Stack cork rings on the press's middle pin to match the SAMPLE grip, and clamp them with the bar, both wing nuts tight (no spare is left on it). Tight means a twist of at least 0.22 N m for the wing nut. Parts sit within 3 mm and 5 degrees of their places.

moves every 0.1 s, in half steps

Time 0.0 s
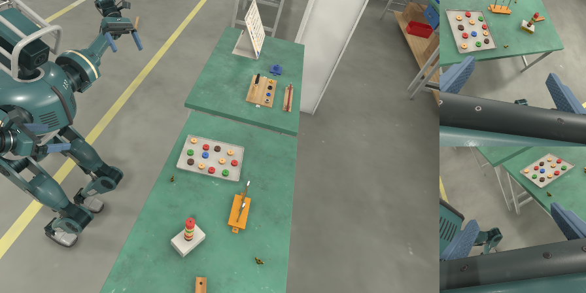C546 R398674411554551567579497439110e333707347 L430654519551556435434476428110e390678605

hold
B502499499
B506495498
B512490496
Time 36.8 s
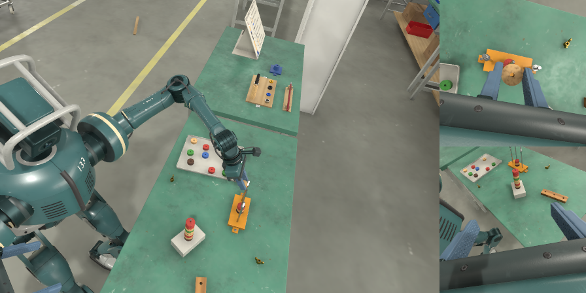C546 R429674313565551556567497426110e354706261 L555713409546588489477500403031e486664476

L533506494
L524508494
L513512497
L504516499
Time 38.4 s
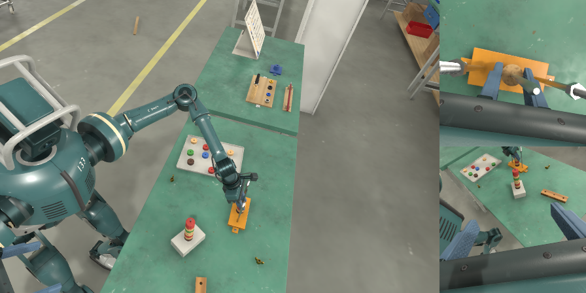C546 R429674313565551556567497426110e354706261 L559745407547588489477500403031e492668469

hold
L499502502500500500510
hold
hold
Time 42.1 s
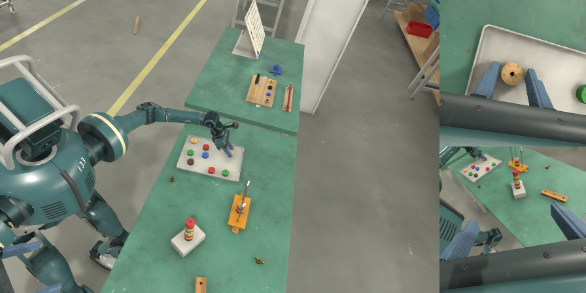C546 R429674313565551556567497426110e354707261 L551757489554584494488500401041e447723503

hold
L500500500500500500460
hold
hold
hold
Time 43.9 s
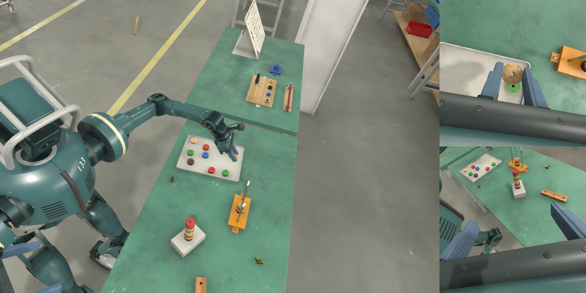C546 R429674313565551556567497426110e354707261 L551732457554584492484501401030e462706503

L501462409
L501464409500504500500
L501464409500504500500
L502464407500504500500e546410458
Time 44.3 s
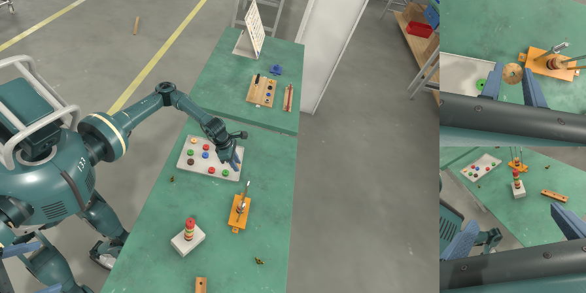C546 R429674313565551556567497426110e354707261 L551724437554584490481500402030e471686498

L502462407500504500500e544420452
L501464409498506499500e539424446
L504464414e534430443
L503470426500504500500e528446448
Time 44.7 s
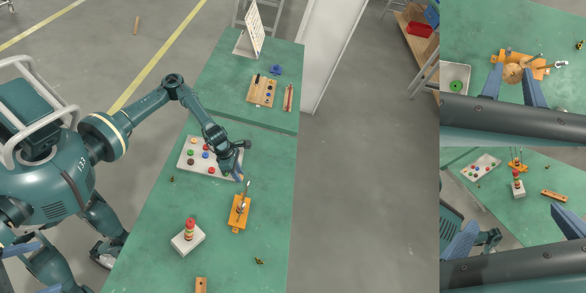C546 R429674313565551556567497426110e354707261 L551716418554584488479500402030e480669486

L502476445
L500484467
hold
L501500498
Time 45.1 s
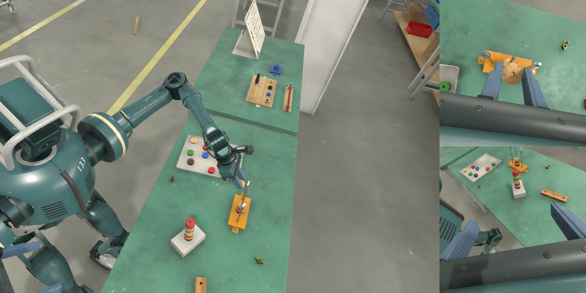C546 R429674313565551556567497426110e354707261 L551712409553584488477500403030e483663480

hold
L500500500
L509500498
L524500496
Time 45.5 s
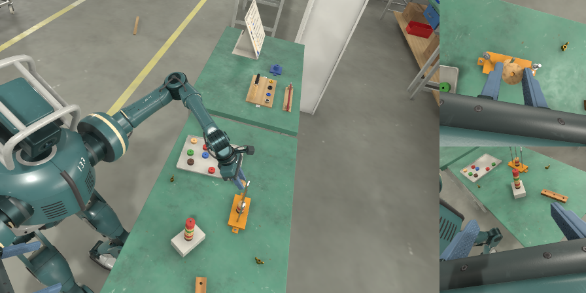C546 R429674313565551556567497426110e354707261 L553713409553584488477500403030e483663480

L531502492
L529504491
L522508495
L513512499
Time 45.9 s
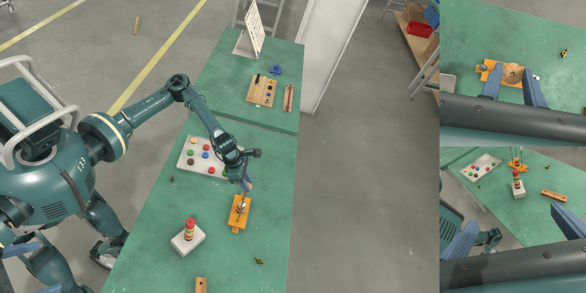C546 R429674313565551556567497426110e354707261 L558714408553584488477500403030e485662475

L506516500
L502520499
L500530500
L498544501
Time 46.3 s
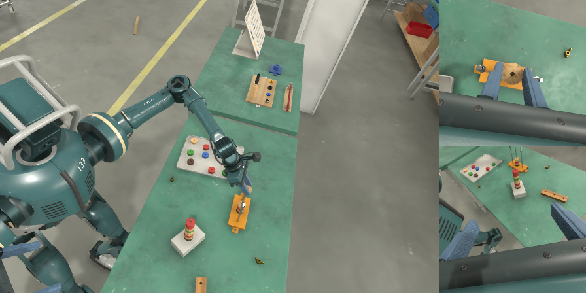C546 R429674313565551556567497426110e354707261 L559719407553584488477500403030e486663475

L500560500
L500572500e510524501
L500574500
L500568500
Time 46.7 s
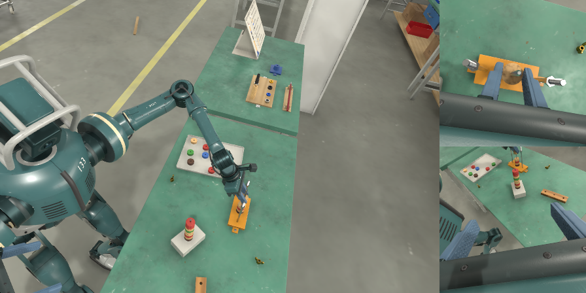C546 R429674313565551556567497426110e354707261 L559734408553584488477500403030e489667474

L498554499
L498538499
L498522501
hold
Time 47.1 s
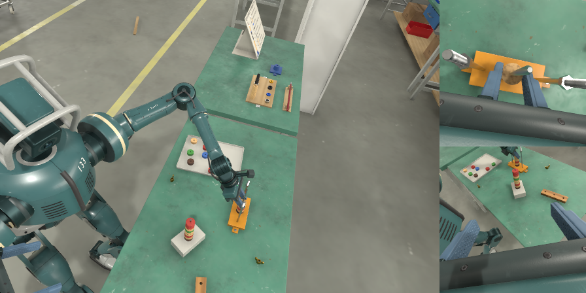C546 R429674313565551556567497426110e354707261 L559742408554583488477500403030e490669473

hold
L500502500499500502500
hold
hold
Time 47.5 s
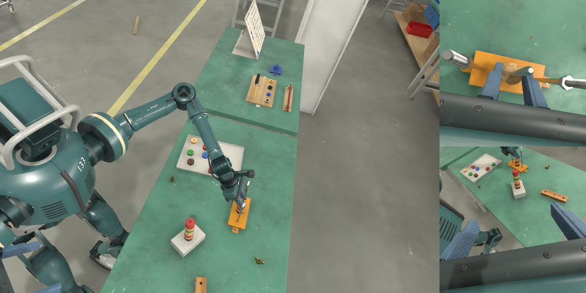C546 R429674313565551556567497426110e354707261 L559742408553584488477500403030e490669473

L498502499500500500511
hold
hold
hold
L498498501
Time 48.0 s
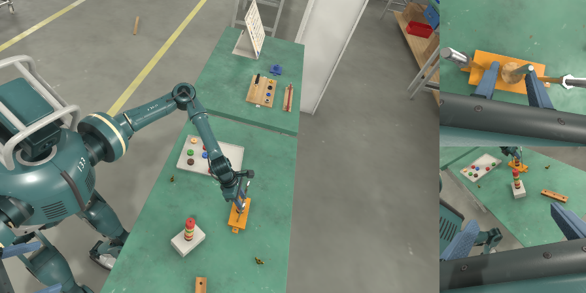C546 R429674313565551556567497426110e354707261 L559742407553584488477500403041e490670473

L478496506
L455496515
L444498539
L446504564499500502500
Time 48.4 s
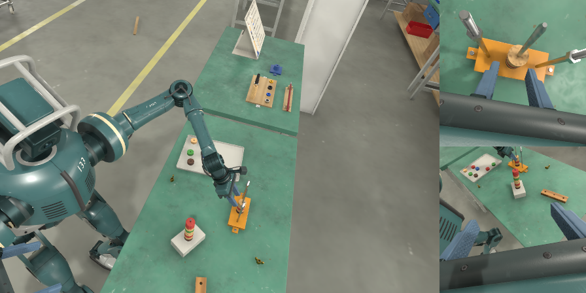C546 R429674313565551556567497426110e354707261 L551741412554583488477500403041e486671481

L465512586
L484518599501500502500
L493520606
L495520604501498502500
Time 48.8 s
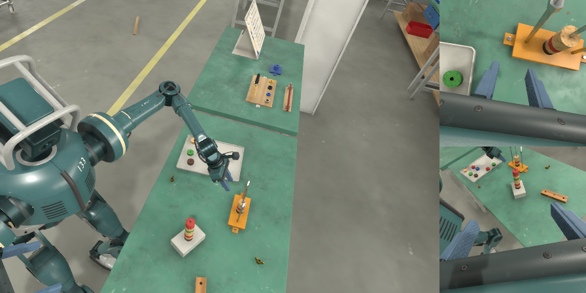C546 R429674313565551556567497426110e354707261 L546744433552584488477500403041e471689499

L496520602
L496518600e430598521
L497514582501500502500e447560513
L499510560e467534506
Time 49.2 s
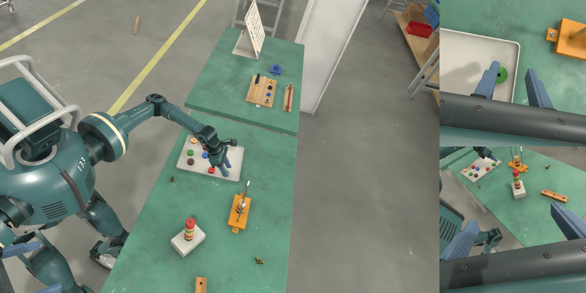C546 R429674313565551556567497426110e354707261 L545748453551585488478500403041e457710504

L500504531
hold
hold
hold
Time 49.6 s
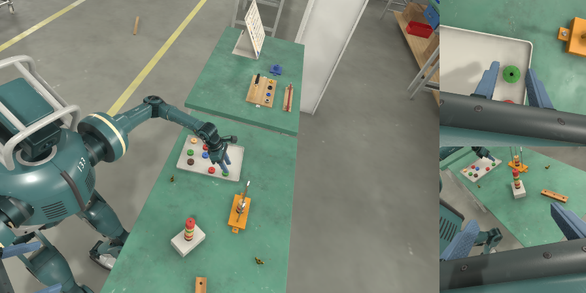C546 R429674313565551556567497426110e354707261 L545749457551585488478500402041e455712505

L500514500
L500526500
L500528500
L500526500
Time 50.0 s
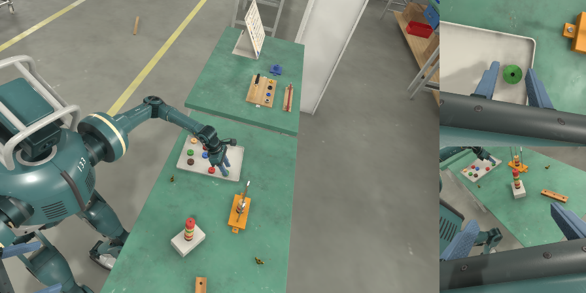C546 R429674313565551556567497426110e354707261 L545754457551585489478500402041e454713505

L500524500
L500520500
L500512500
hold
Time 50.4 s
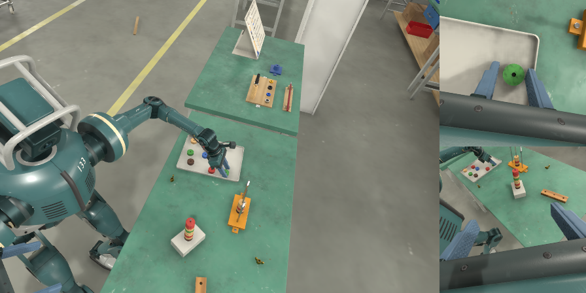C546 R429674313565551556567497426110e354707261 L545757457551585489478500402041e454713505

hold
hold
L500500500500500500460
hold
hold
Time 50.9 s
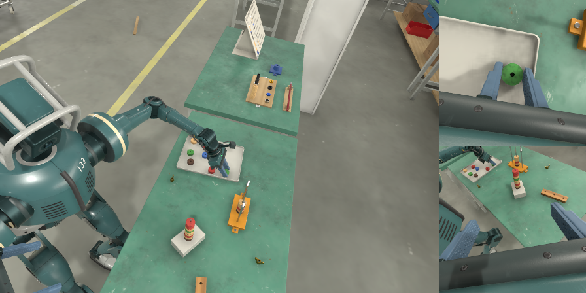C546 R429674313565551556567497426110e354707261 L545757457551585489478500402031e454713505

hold
hold
hold
L500486500
L500464500
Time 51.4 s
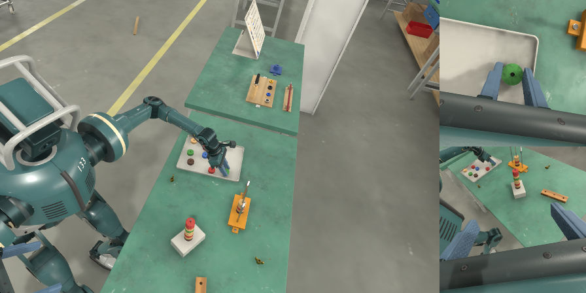C546 R429674313565551556567497426110e354707261 L545755457551585489478500402031e454713505

L501440488
L506422469
L510420447
L511428428
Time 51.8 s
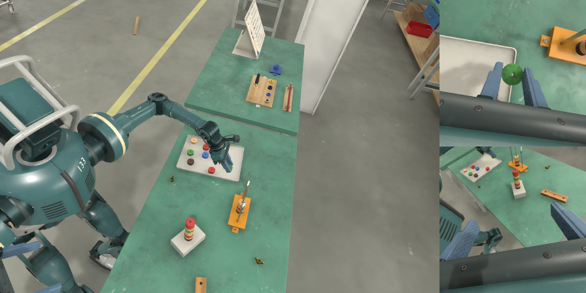C546 R429674313565551556567497426110e354707261 L546739449551585489478500402031e460707503

L512438416
L513440410
L512442414
L514442415e549400449
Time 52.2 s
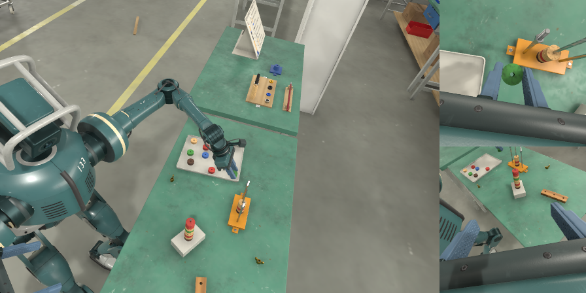C546 R429674313565551556567497426110e354707261 L549726430551585489478500402031e473683496

L514442415500502500500e544414441
L512444414
L511452428
L510462445
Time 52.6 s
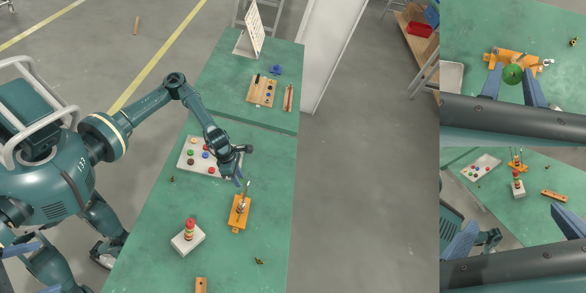C546 R429674313565551556567497425110e354707261 L551715412551586489477500403031e481665483

L507476467
L502490486
hold
hold
hold
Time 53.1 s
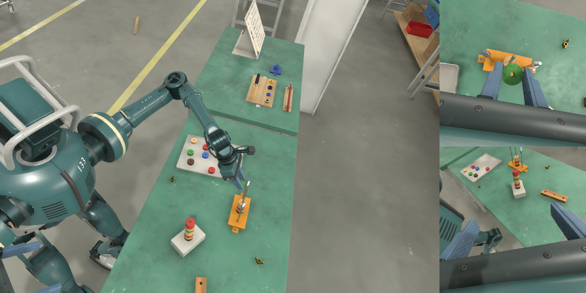C546 R429674313565551556567497426110e354707261 L551713409551585488477500403031e483662479

hold
hold
L501500502
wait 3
L516500496
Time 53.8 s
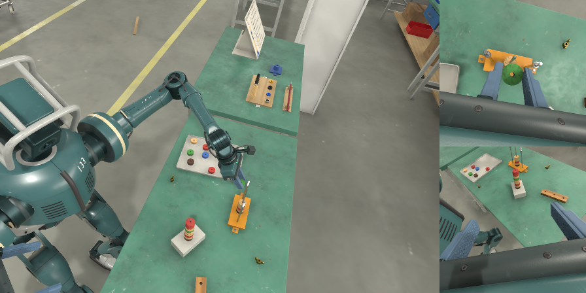C546 R429674313565551556567497426110e354707261 L552713410551585488477500403031e483662479

L531500492
L534504490
L527506493
L516510496
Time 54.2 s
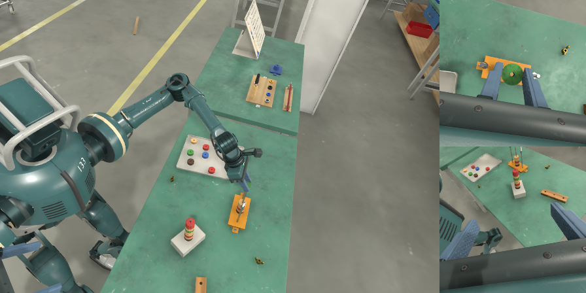C546 R429674313565551556567497426110e354707261 L558713408551585488477500403031e485661475

L507514498
L502518499
L500522500
L499534502
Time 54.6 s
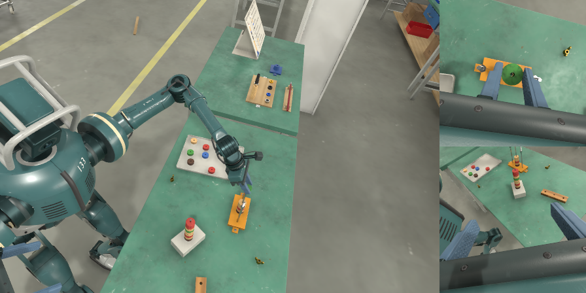C546 R429674313565551556567497426110e354707261 L559717407551585488477500403031e486662474

L499546502
L500560500e510522501
L500566500e513524497
L500564500
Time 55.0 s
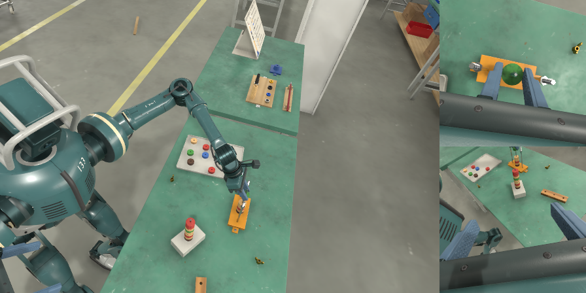C546 R429674313565551556567497426110e354707261 L559729408551585488477500403031e488666474

L498550499
L498538501
L500526500
L500514500
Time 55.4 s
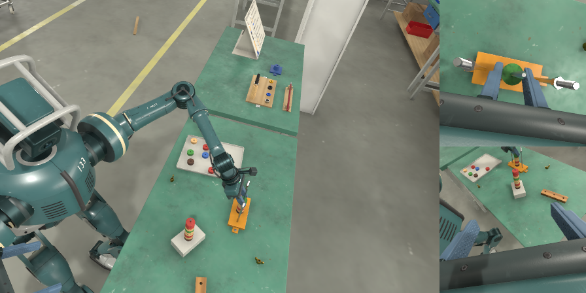C546 R429674313565551556567497426110e354707261 L559738408551585488477500403031e490668473

hold
hold
L500500500500500500510
hold
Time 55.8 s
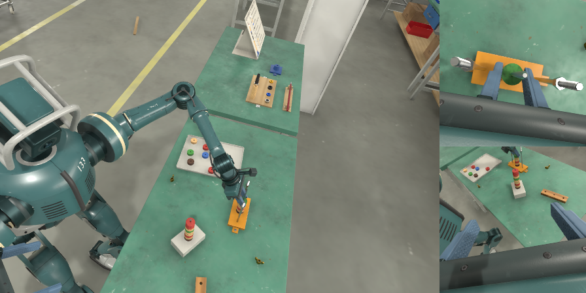C546 R429674313565551556567497426110e354707261 L559739408551585488477500403035e490668472

hold
hold
L487498503
L465496507
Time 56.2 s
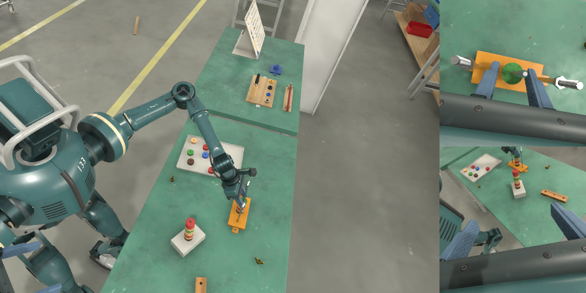C546 R429674313565551556567497426110e354707261 L558739408551585488477500403041e490668473

L445496521500498500500
L434498538500496500500
L435502557499490502500
L446508579499480502500e449564575
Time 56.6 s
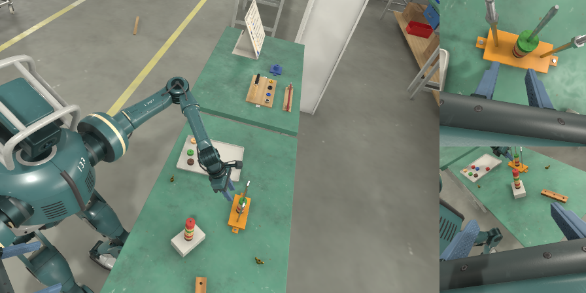C546 R429674313565551556567497426110e354707261 L545738416551585490481500402041e482672485

L455512592499474502500
L458512596499474502500
L458512596502474501500
L457514598502474501500
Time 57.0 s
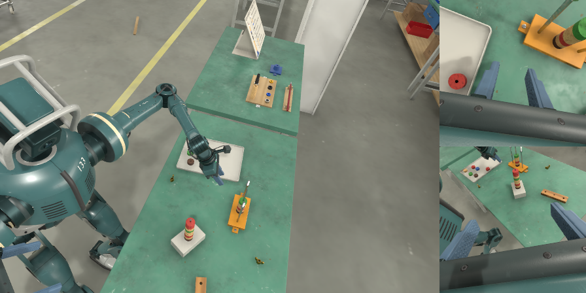C546 R429674313565551556567497426110e354707261 L536741436552586499500499400041e468694501

L457514598501474502500
L457514600501474502500e413602514
L456512602502474501500e411580507
L456512604502474501500e413566502
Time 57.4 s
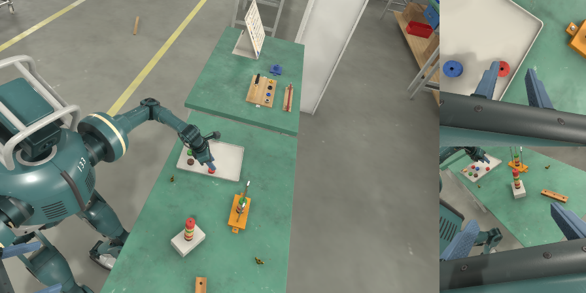C546 R429674313565551556567497426110e354707261 L526743458550586509518499402041e449718505

L456514602501474502500
L455514600501474502500
L455512600501474502500
L455512600501474502500
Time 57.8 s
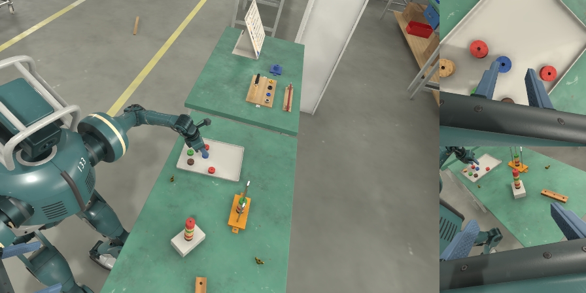C546 R429674313565551556567497426110e354707261 L517746479547587518536499407041e431729503

L457512600501474502500
L458512596502476501500
L463510583500478500500e451506491
L471508563500484500500
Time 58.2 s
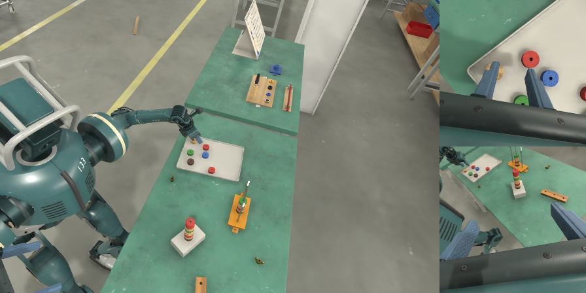C546 R429674313565551556567497426110e354707261 L508748500543587525552499415041e418732501

L482504539502490501500
hold
L499500504
hold
hold
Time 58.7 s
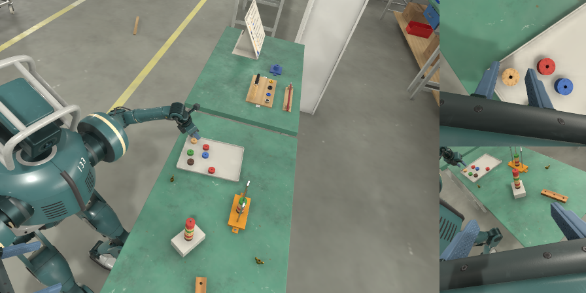C546 R429674313565551556567497426110e354707261 L506749505541587528556500417041e416733501

L497514495
L496526493
L496528493
L497524495
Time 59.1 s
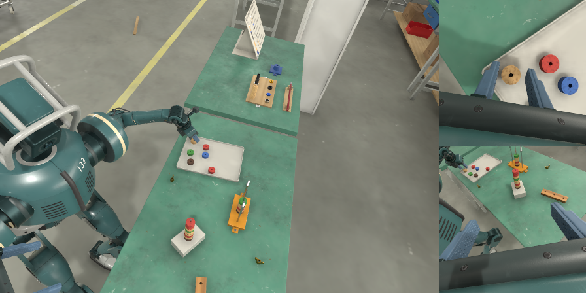C546 R429674313565551556567497426110e354707261 L505753504541587528556500417041e414734499

L499524498
L500522500
hold
L500504500
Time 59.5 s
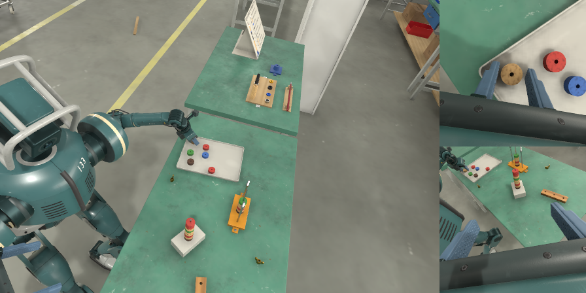C546 R429674313565551556567497426110e354707261 L505757503541587528556500417041e412735498

hold
hold
L500500500500500500460
hold
hold
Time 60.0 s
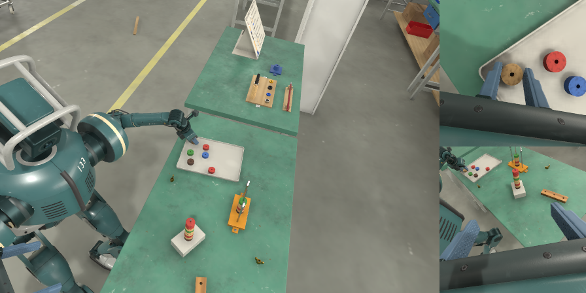C546 R429674313565551556567497426110e354707261 L505758503541587528556500417031e412735498

hold
L500486500
L500462500
L507442487499502502500
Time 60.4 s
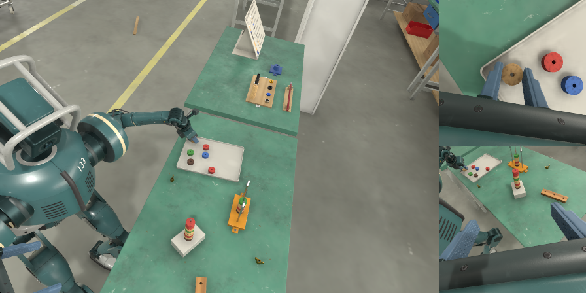C546 R429674313565551556567497426110e354707261 L505754503541587528556500417031e413734499

L517432467499506502500
L529438446500512500500
L541454424500520500500
L548464411500526500500
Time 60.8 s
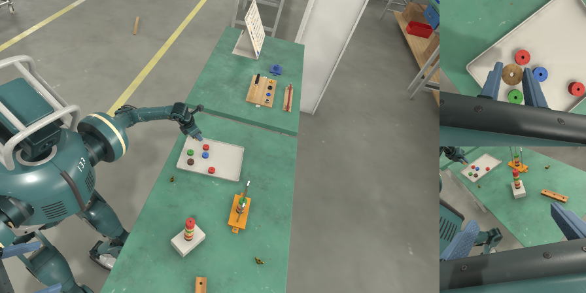C546 R429674313565551556567497426110e354707261 L511741492543587524548500412031e426730503

L550468406500526500500
L548468403498524499500e581452513
L548468405498524499500
L550468406500526500500
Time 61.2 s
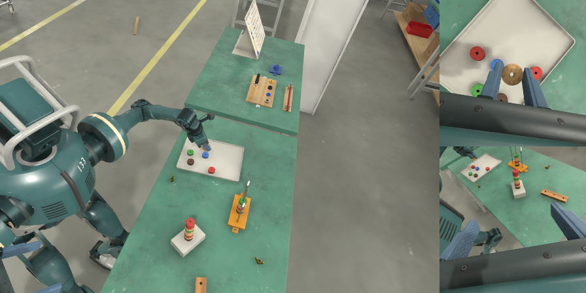C546 R429674313565551556567497426110e354707261 L521734471547587516531500405031e444719506

L550468406500526500500
L550466404498526499500
L548468405498524499500
L548468405498524499500
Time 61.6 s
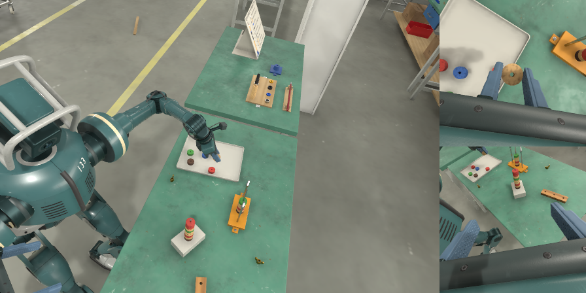C546 R429674313565551556567497425110e354707261 L532727450549587507513501401031e462702503

L550468406498526499500
L550466404498526499500
L548466403498526499500e558406445
L547468407498524499500e554422438
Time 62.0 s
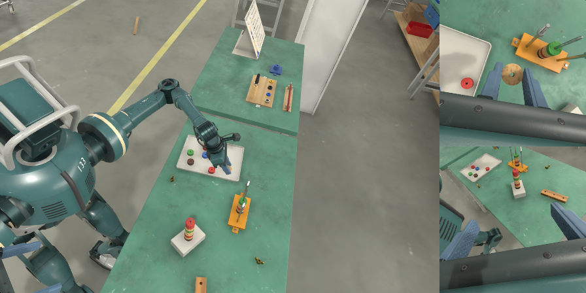C546 R429674313565551556567497425110e354706261 L542719429549587498494501400031e476679494

L549470408498524499500e548432434
L542472418498522499500e539448440
L531478438498518499500
L520486462
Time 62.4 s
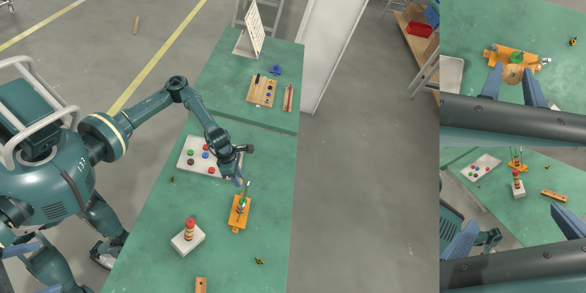C546 R429674313565551556567497426110e354707261 L550714412548587490479500402031e484667481

L510494484500504500500
hold
hold
hold
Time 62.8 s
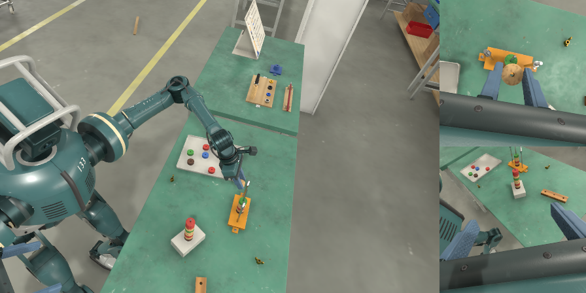C546 R429674313565551556567497426110e354706261 L552713410548587489477500403031e485666479

L515500498
L529500493
L533504492
L527506493
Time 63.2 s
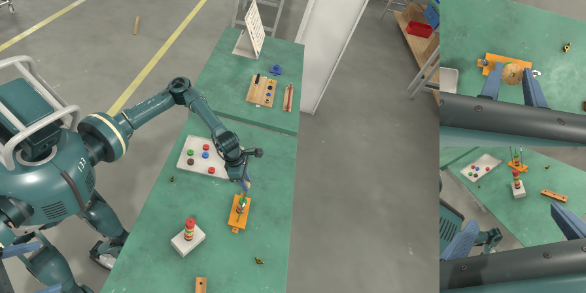C546 R429674313565551556567497426110e354707261 L557713408548587489477500403031e487665476

L518510496
L509514498
L502518501
L500524500
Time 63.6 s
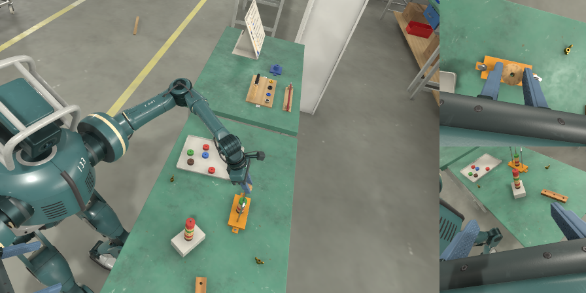C546 R429674313565551556567497426110e354707261 L559717408548587489477500403031e488665474

L500540500
L498558501500500500500
L498566501e504510499
L498568501e504498493
